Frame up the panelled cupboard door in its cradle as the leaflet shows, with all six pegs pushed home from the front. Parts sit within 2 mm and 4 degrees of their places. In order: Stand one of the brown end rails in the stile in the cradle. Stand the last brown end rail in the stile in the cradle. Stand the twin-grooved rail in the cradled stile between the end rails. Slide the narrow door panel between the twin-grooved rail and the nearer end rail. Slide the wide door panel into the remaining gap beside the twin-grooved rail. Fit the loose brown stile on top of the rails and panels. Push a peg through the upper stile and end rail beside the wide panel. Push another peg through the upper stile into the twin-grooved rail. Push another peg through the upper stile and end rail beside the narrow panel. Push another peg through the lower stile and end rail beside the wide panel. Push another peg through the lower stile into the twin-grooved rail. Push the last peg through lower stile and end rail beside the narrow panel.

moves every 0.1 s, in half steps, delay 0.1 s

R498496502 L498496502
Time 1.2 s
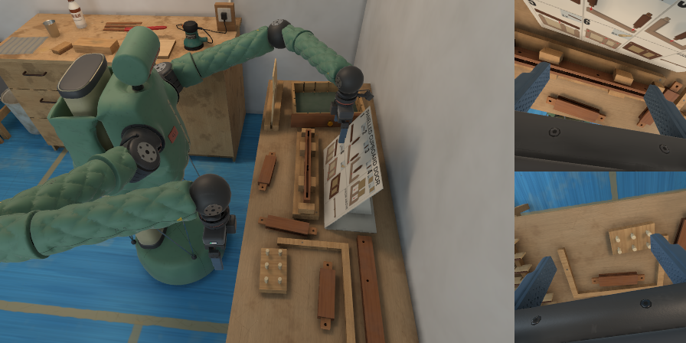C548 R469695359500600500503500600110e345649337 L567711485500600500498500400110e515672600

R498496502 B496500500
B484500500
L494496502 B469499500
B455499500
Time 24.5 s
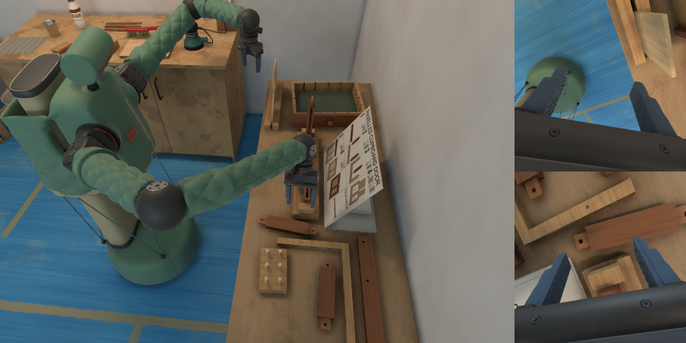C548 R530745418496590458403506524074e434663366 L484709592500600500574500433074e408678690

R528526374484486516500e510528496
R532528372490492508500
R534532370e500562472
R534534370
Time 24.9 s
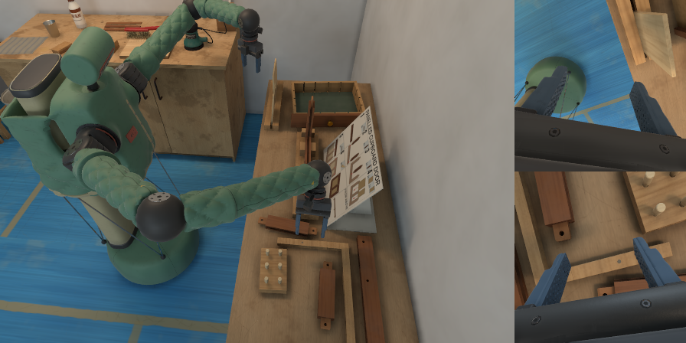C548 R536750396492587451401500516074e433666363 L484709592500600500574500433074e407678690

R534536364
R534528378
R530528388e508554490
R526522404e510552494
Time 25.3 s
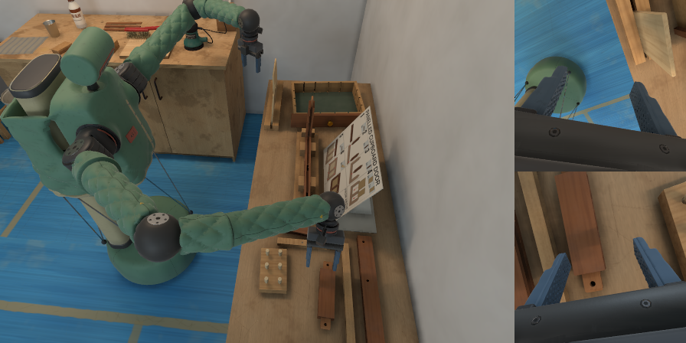C548 R544758367491587451401500516074e431680355 L484709592500600500574500433074e407678690

R520518422
R512508454
hold
hold
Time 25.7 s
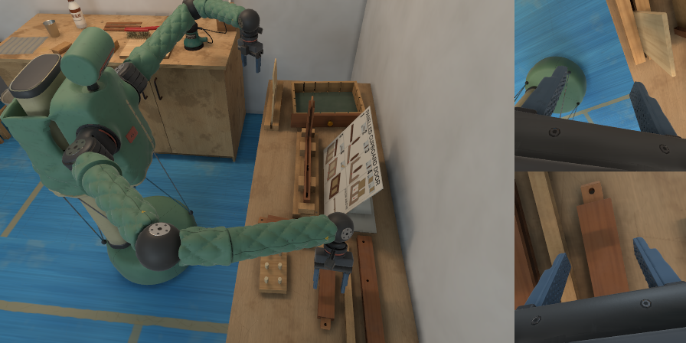C548 R547761356492587451401500516074e430684354 L484709591500600500574500433074e407678690

hold
hold
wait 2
R500496502
hold
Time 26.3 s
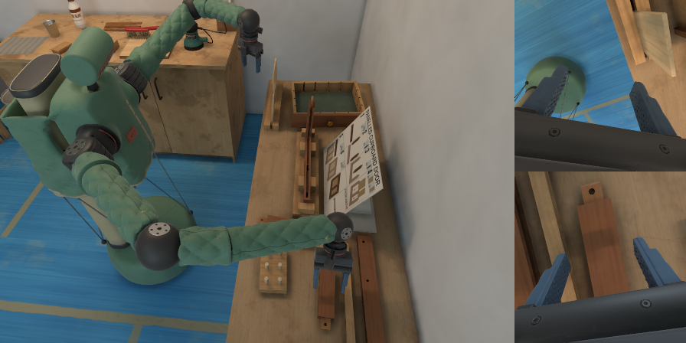C548 R547761357492587451401500516074e430684354 L484709591500600500574500433074e407678690

R498496502
hold
hold
R496516490
R494536478
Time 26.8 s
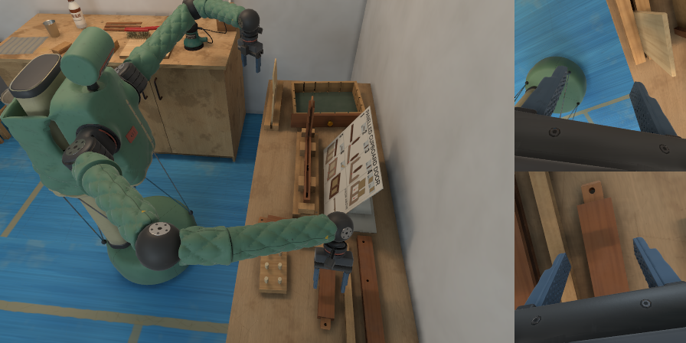C548 R547761356492587450401500516074e430684354 L484709592500600500574500433074e407678690

R492552468
R492550468
R492542474e516524508
R494530480
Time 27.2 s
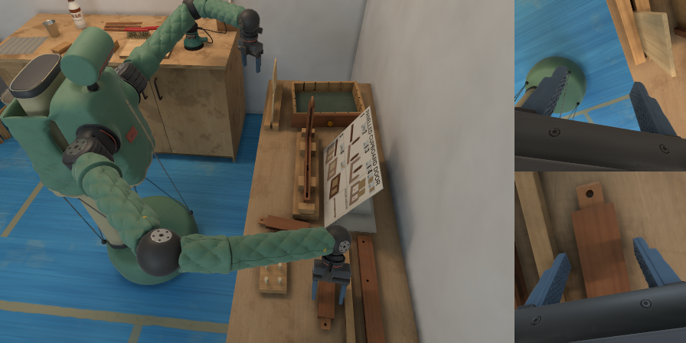C548 R546772351492587451401500516074e430689352 L484709591500600500574500433074e407678690

R496512490
hold
R498496502
R498496502500502500460
R498498502500502500460
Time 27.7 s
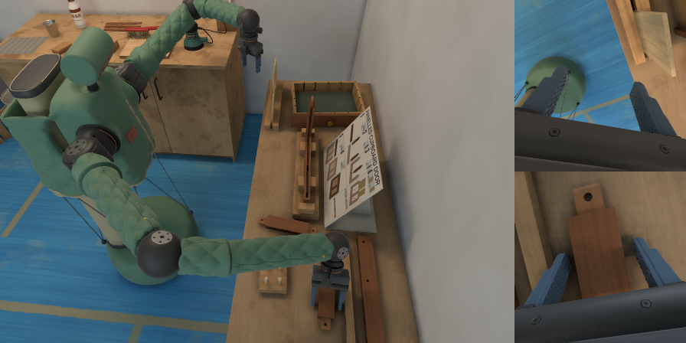C548 R545775349492587451401500517074e430690352 L484709592500600500574500433074e407678690

R498496502500500500460
R498496500500500500460
R498496500500500500460
R498496502500500500490
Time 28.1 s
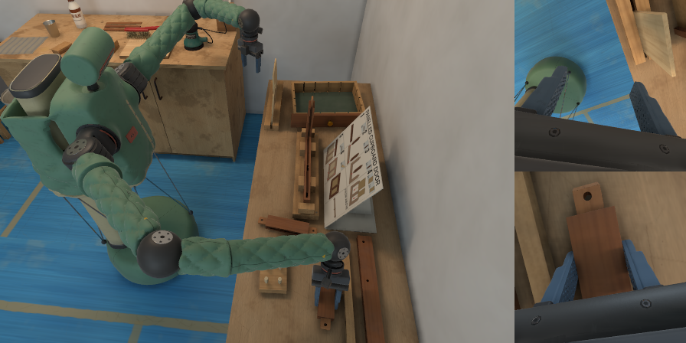C548 R545775349491587451401500517050e430690352 L484709591500600500574500433074e407678690

R498496502500500500490
R498496500500500500490
R498496500
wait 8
R498468510504502496500
R498440522508506492500
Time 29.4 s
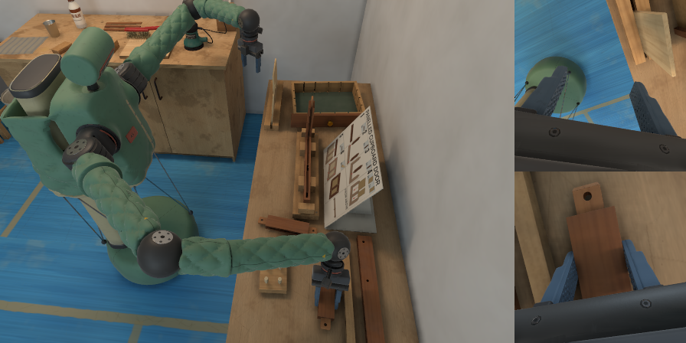C548 R545775349491587451401500517050e429690352 L484709591500600500574500433074e407678690

R496424548514516482500e490478496
R494428576520524472500e486480492
R492434600528532464500e478490484
R492440614534536458500e474496480
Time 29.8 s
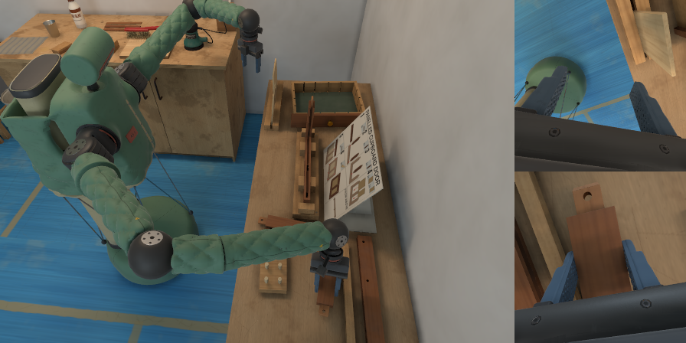C548 R545761360500592461405512530050e423685348 L484709591500600500574500433074e407678690

R492448620538542452500e470502476
R492452620538542450500e470508476
R492458618540544450500e470516476
R494460616540542450500e476512482
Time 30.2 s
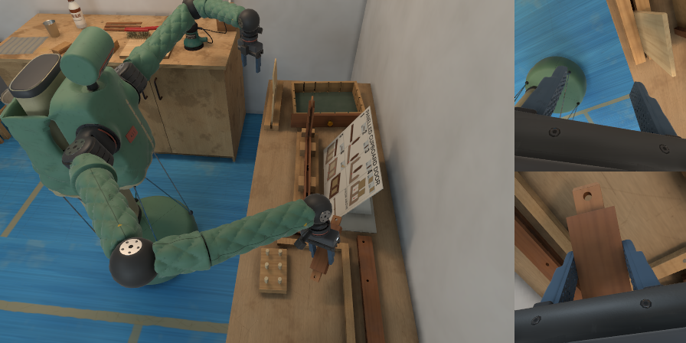C548 R543751384523595482426530560050e414685341 L484709592500600500574500433074e407678690

R494460616540542450500
R494458612538542450500
R494458614538542450500
R492458614538542450500e508514502
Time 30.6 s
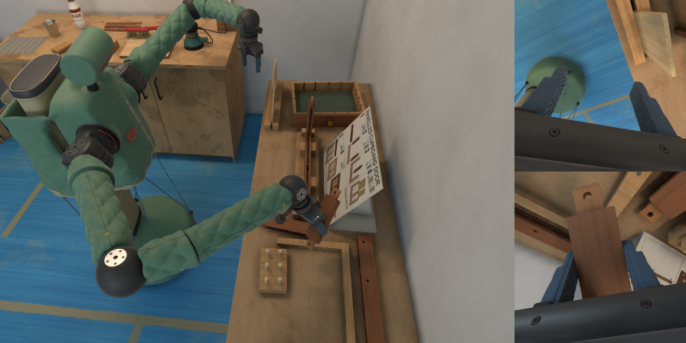C548 R543743407552585494459531586050e410688338 L484709592500600500574500433074e408678690

R490458618538542450500e526512514
R490458620536540452500e542514524
R488464614532534458500e554520532
R488474602528528464500e558520536
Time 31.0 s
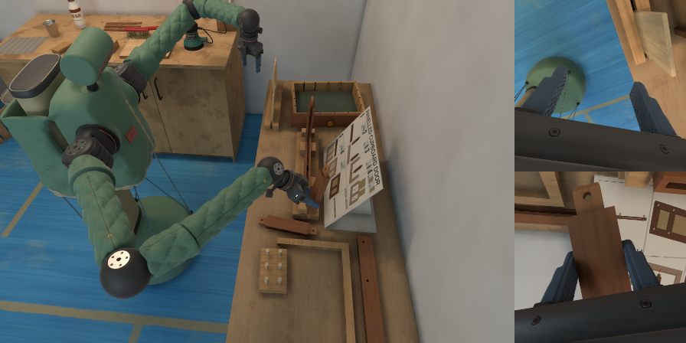C548 R541735431577564495494515599050e415690341 L484709592500600500574500433074e408678690

R490490580522522472500
R492504558514516480500
R494508532508510490500
R496502512504504496500
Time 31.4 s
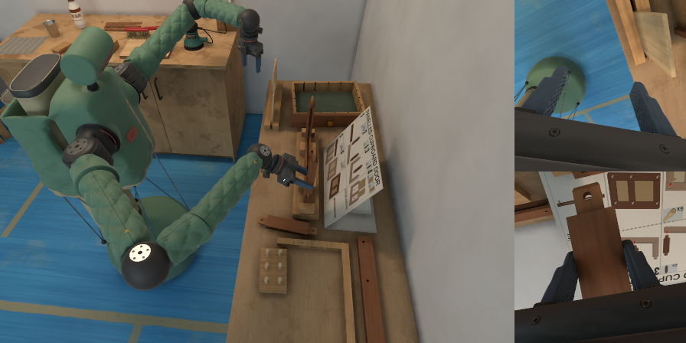C548 R539734446586551491510501599050e424694346 L484709592500600500574500433074e408678690

hold
hold
hold
hold
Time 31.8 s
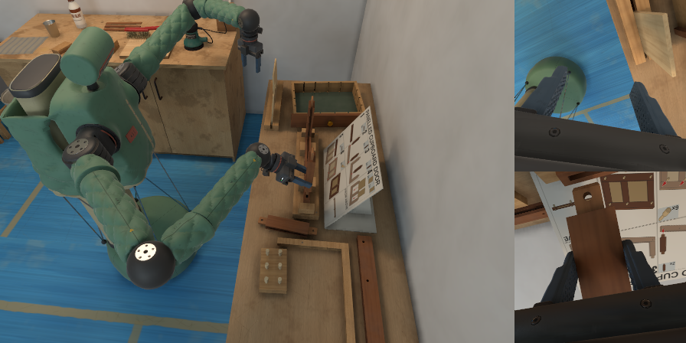C548 R539734447586550491511500599050e424694346 L484709592500600500574500433074e408678690

R500498498
R500500496
hold
hold
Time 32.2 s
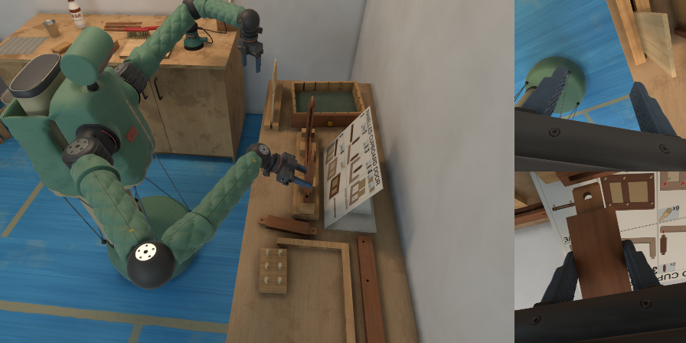C548 R540735447586550491511500599050e424694346 L484709592500600500574500433074e408678690

hold
R498500500
R498506500
R498512498
R498514498
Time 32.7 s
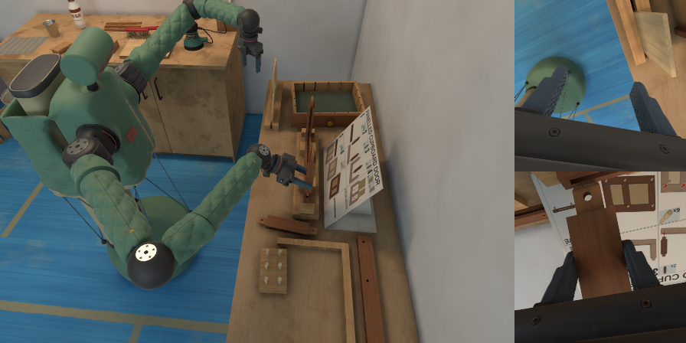C548 R540736447586550491511500599050e424695346 L484709592500600500574500433074e408678690

R498516498e510506508
R496518500
R498522500
R498526500
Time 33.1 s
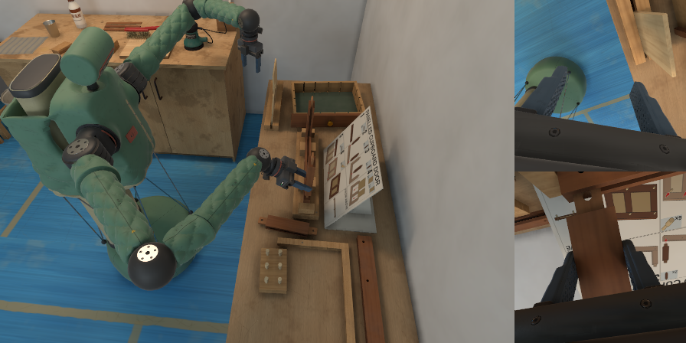C548 R540741447586550491511500599050e424697346 L484709592500600500574500433074e408678690

R498526498
R496524498
R498514498
R498502500
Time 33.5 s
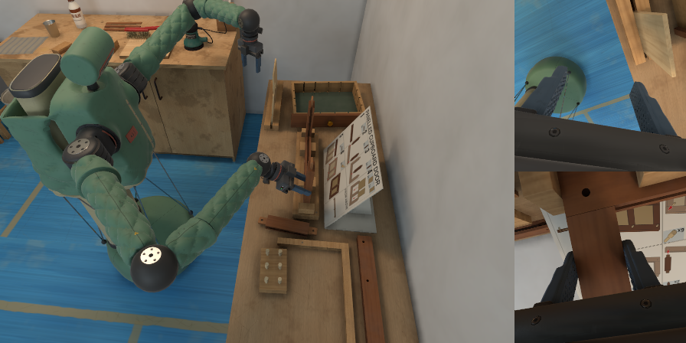C548 R540746447586550491511500599050e424699346 L484709592500600500574500433074e408678690

hold
hold
hold
hold
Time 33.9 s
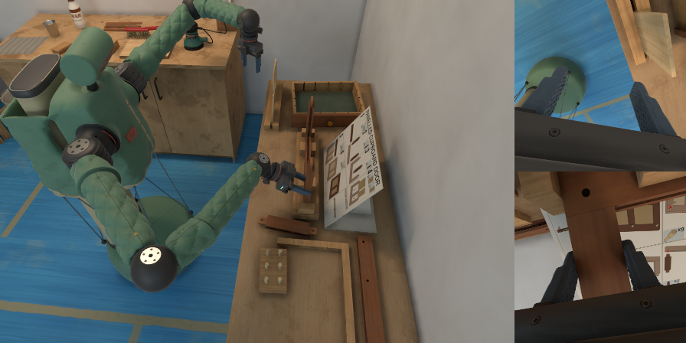C548 R540746447586550491511500599050e425700346 L484709592500600500574500433074e408678690

hold
hold
hold
R498502500500500500516
hold
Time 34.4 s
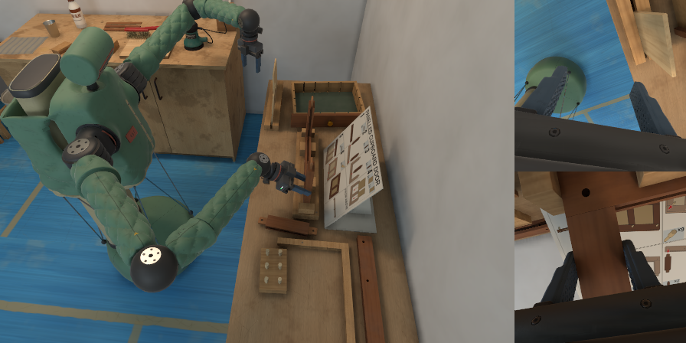C548 R540746447586550491511500599050e425700346 L484709592500600500574500433074e408678690

hold
hold
hold
hold
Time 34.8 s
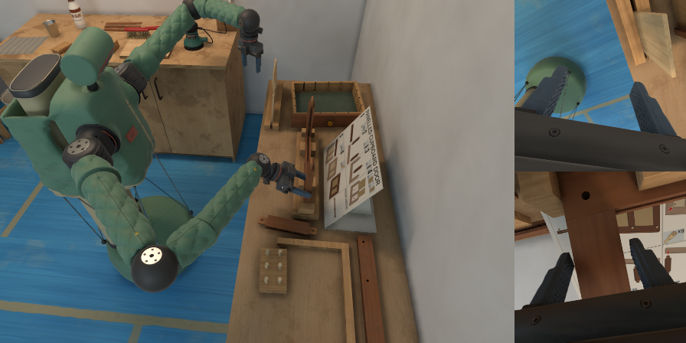C548 R540746447586550491511500599066e425700346 L484709592500600500574500433074e408678690

hold
hold
R494496498
R472490502e496494496
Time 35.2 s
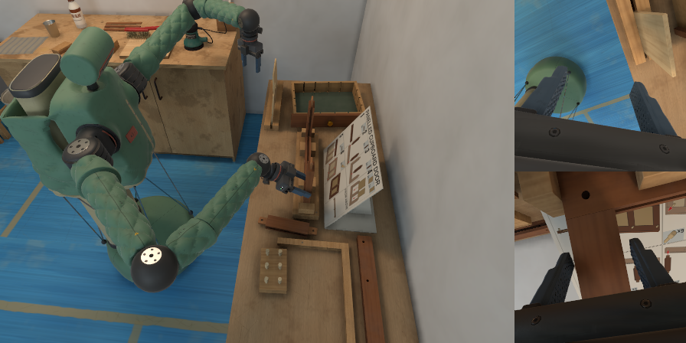C548 R539746447586550491511500599066e425700346 L484709592500600500574500433074e408678690

R446484502500500502500e486488490
R430480494500500508500
R430480480502502516500
R444486458506502528500
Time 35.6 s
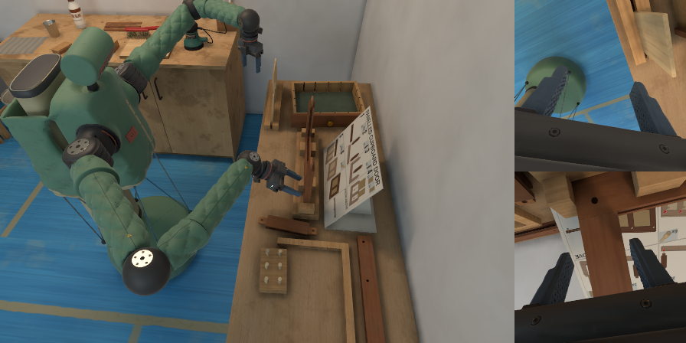C548 R527743446583555491511500599066e419697342 L484709592500600500574500433074e408678690

R456492438508504542500
R462496424510504554500e458472478
R460494420512506564508
R458494418512506570500
